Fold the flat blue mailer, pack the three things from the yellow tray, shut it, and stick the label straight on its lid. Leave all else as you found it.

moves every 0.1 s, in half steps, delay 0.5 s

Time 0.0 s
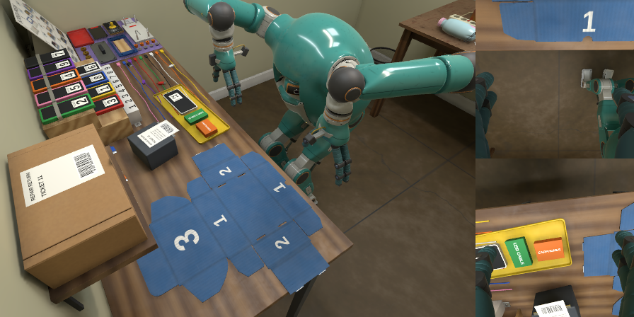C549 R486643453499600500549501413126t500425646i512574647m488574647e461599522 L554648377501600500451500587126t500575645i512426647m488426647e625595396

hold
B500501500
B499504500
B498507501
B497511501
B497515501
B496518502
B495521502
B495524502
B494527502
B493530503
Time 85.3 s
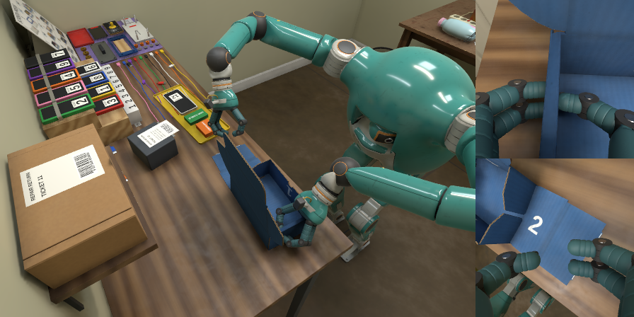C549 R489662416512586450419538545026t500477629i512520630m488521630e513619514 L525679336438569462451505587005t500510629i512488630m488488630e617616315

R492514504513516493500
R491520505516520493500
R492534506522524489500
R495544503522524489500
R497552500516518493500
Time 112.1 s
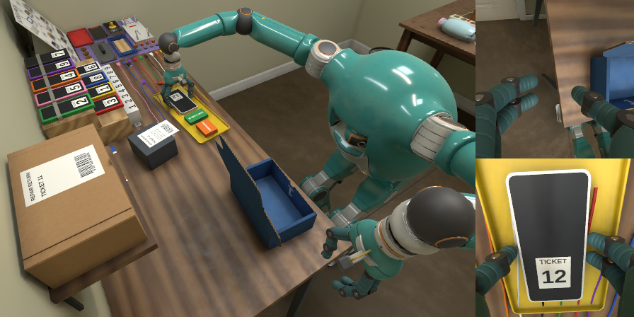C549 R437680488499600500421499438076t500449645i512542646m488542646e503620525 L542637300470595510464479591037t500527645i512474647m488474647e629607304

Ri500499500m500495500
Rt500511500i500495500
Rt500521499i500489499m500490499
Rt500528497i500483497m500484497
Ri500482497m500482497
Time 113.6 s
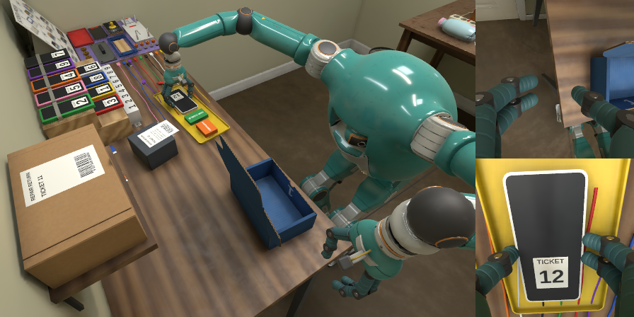C549 R437679488499600499421499438068t500452645i512537646m488537646e503620525 L542637300470595510464479591037t500527645i512474647m488474647e629607304

R513436484
R528446466501502498500
R547460443501504498500
R563470425498506499500
R571474419498506499500
R571474416500506500500
R571476416500506500500e494480479
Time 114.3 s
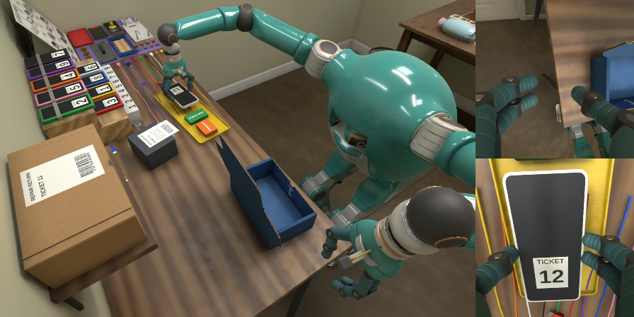C549 R439670486499600500421500438068t500452645i512537646m488537646e504617524 L542637300470595510464479591037t500527645i512474647m488474647e629607304

R570476418498506499500
R571476416498506499500
R571476419500506497500
R570474418500506497500
R570474418
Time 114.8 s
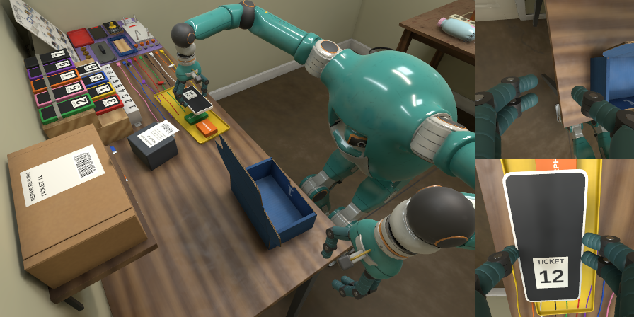C549 R456662465499600500418499443068t500452645i512537646m488537646e504614524 L542637300470595510464479591037t500527645i512474647m488474647e629607304

R571476416500504500500e487476443
R570476418500506500500e489472437
R568478416498506499500e492472431
R564480415498506499500
R559488414
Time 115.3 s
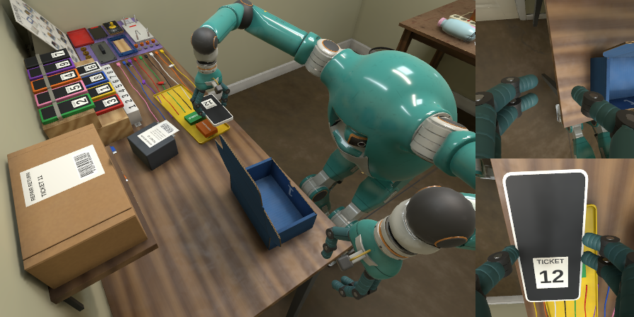C549 R475656443500600500415500447068t500452645i512537646m488537646e501609514 L542637300470595510464479591037t500527645i512474647m488474647e629607304

R551492415500502500500
R545500416500502500500
R542502413498502499500
R541504412498502499500e510494412
R539504411e517490413
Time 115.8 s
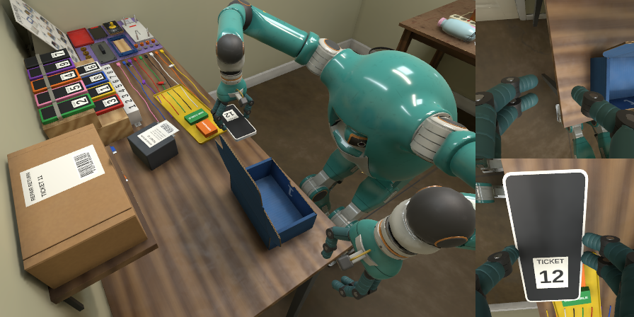C549 R494650420500600500413500451068t500452645i512537646m488537646e498603497 L542637300470595510464479591037t500527645i512474647m488474647e629607304

R539506411e522494410
R541506412e525500412
R541504412500502500500e531504412
R541504412e537506414
R537512419e538508422
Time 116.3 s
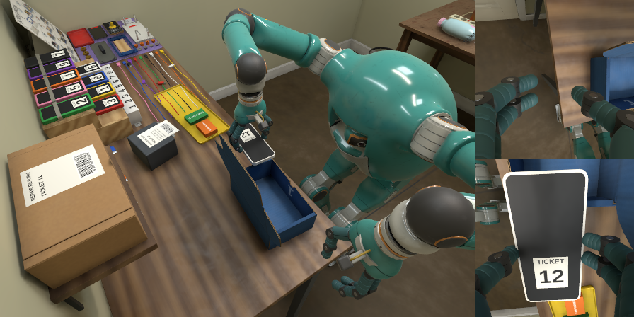C549 R506650396500600500412500453068t500452645i512537646m488537646e498601473 L542637300470595510464479591037t500527645i512474647m488474647e629607304

R529522433
R514538457497502500500
R501556480
R494564492
R493566496
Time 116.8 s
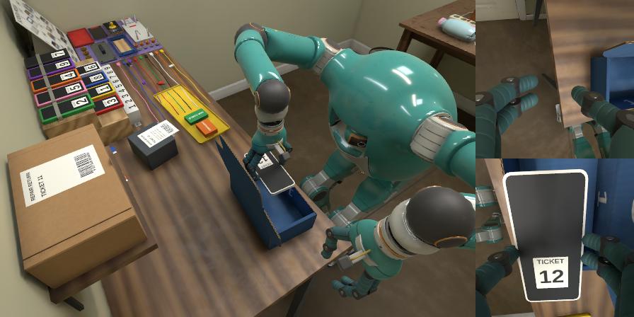C549 R517652372500600501411501454068t500452645i512537646m488537646e506601449 L542637300470595510464479591037t500527645i512474647m488474647e629607304

R496562499e491524498
R496558499
R498550499
R500544500
R500524500
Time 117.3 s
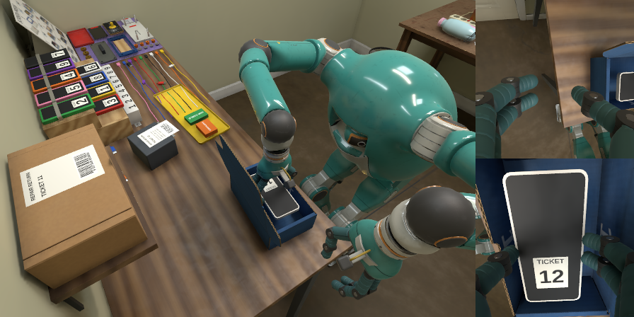C549 R519666364500600500411500455068t500452645i512537646m488537646e509607439 L542637300470595510464479591037t500527645i512474647m488474647e629606304

R502508501
hold
hold
Rt500519498i500486498m500486498
Rt500506500i500495500m500495500
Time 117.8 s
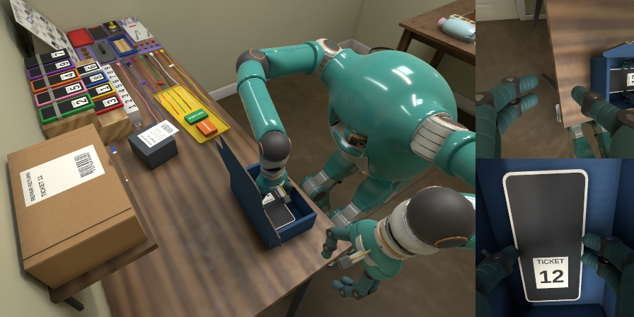C549 R518680364500600500411500455068t500452645i512537646m488537646e507614438 L542637300470595510464479591037t500527645i512474647m488474647e629607304

R499504502t500499500i500501500m500501500
Rt500498500i500502500m500502500
Rt500498500i500504500m500504500
Rt500497500i500505500m500505500
Ri500505500m500505500
Ri500506501m500506501
hold
Ri500506501m500506501
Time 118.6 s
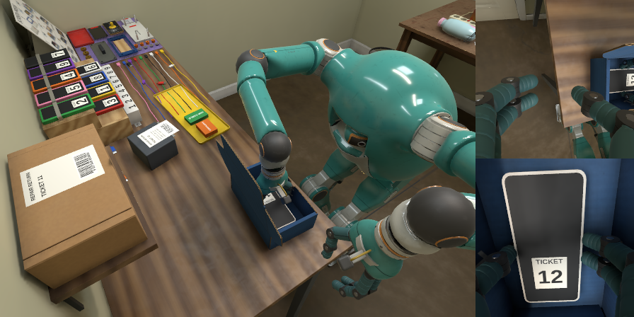C549 R518680364500600499411499455070t500449645i512537646m488537646e507615438 L542637300470595510464479591037t500527645i512474647m488474647e629607304

Rt500498499i500506500
Ri500506500m500505500
Rm500505500
Ri500505500
hold
Rt500498500
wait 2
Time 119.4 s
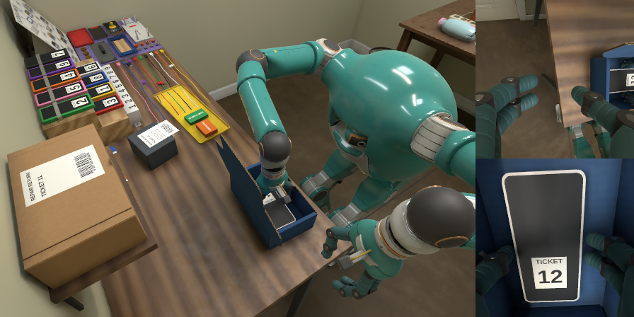C549 R518680364500600499411499455078t500447645i512542646m488541646e507615438 L542637300470595510464479591037t500527645i512474647m488474647e629607304

R500500500
R502476501
R502446501t500498500
R503422503t500499500i500499500m500499500
R505414507t500509500i500497500m500497500e513454506 L500500500
R499418520502498501500t500511500i500496500e508452519
R491432539e495460535
R476456568503498500500e476472561
R461476592504498501500t500503500
